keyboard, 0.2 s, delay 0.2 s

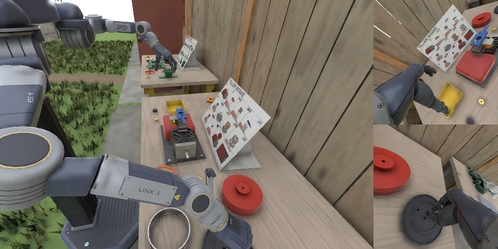R 134 542 208, -1 100 0, 97 1 -22, 0, tips 15 37 124, 16 54 126, 6 45 65, -10 42 58, -22 41 52. L -125 283 993, 0 100 0, -98 0 22, 94, tips 15 7 124, 24 -102 125, 6 -101 125, -10 -40 66, -21 -39 59. Base. Camera 606, 1 56 83, 100 -1 0

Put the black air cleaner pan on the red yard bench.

R> z3 thumb 0 -3 0 index -1 3 0 L> x1
